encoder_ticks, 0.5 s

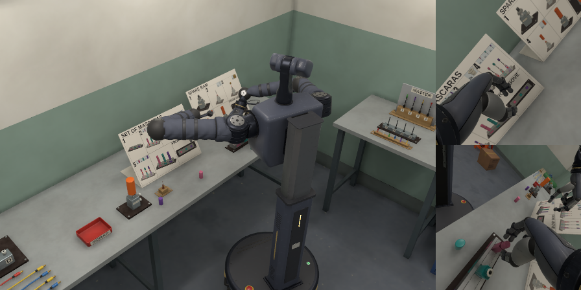R joints 78 24 -99 80 120 -61 -77, 484 -15 100, 0 1 -100, -50 87 1, 26, tips 14 26 124, 24 67 125, 6 67 125, -10 41 66, -21 39 60. L joints 104 72 -123 129 44 -56 75, 468 280 170, 0 -1 -100, -100 0 0, 31, tips 15 -24 125, 24 -70 125, 7 -70 125, -10 -41 66, -22 -39 60. Torso joints 724. Base. Camera -1286 996 1494, 72 -36 -59, -45 -89 0
2939,2320,921,2954,3408,1355,1169,26,14,26,124,24,67,125,6,67,125,-10,41,66,-21,39,60,3235,2864,647,3515,2544,1410,2897,31,15,-24,125,24,-70,125,7,-70,125,-10,-41,66,-22,-39,60,724,0,0,2048

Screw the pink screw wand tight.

2950,2124,901,2705,3417,993,678,26,14,26,124,24,67,125,6,68,125,-10,41,65,-21,39,60,3233,2861,647,3515,2542,1409,2900,31,14,-24,125,24,-70,125,7,-70,125,-10,-40,65,-21,-39,60,725,0,0,2048
